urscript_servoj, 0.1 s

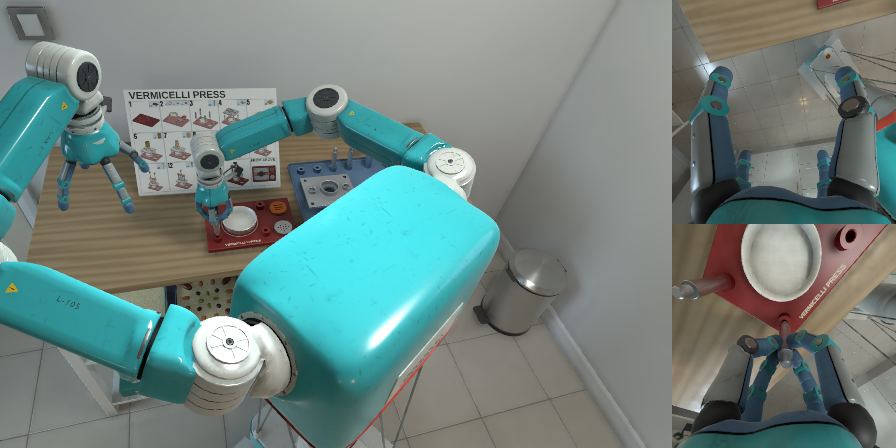R joints 89 21 -93 68 -82 71 105, 506 -38 108, 0 0 -100, -74 67 0, 10, tips 0 -11 123, 13 0 123, 0 13 123, -11 0 124. L joints 98 57 -60 93 -72 109 -28, 449 207 409, 0 0 -100, 0 -100 0, 126, tips 0 73 123, 73 0 123, 0 -73 123, -73 0 123. Torso joints 484. Base. Camera -186 401 973, 39 -56 -73, -73 -67 12
servoj([1.5620, 0.3672, -1.6203, 1.1928, -1.4380, 1.2459, 1.8390]) # right
rq_move(234) # right
set_thumb([0.000, -0.011, 0.123]) # right
set_index([0.013, 0.000, 0.123]) # right
set_middle([0.000, 0.013, 0.123]) # right
set_ring([-0.011, 0.000, 0.124]) # right
servoj([1.7092, 0.9875, -1.0470, 1.6193, -1.2523, 1.9044, -0.4865]) # left
rq_move(0) # left
set_thumb([0.000, 0.073, 0.123]) # left
set_index([0.073, 0.000, 0.123]) # left
set_middle([0.000, -0.073, 0.123]) # left
set_ring([-0.073, 0.000, 0.123]) # left
set_torso([0.484])
set_base([0.000, 0.000, 0.0000])

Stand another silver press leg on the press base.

servoj([1.5477, 0.3553, -1.6273, 1.1802, -1.4477, 1.2327, 1.8374]) # right
rq_move(255) # right
set_thumb([0.000, 0.001, 0.116]) # right
set_index([-0.003, 0.000, 0.114]) # right
set_middle([0.000, -0.003, 0.114]) # right
set_ring([0.007, 0.000, 0.113]) # right
